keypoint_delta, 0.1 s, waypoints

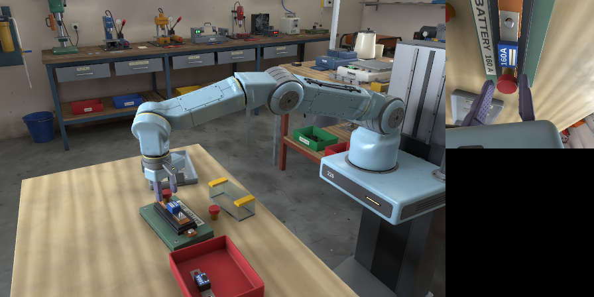R -166 469 751, 0 100 -1, -60 -1 -80, 40. Base. Camera 1399, -1 42 91, 100 2 0

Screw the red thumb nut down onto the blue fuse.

R512500495463500513541500489 B500500500
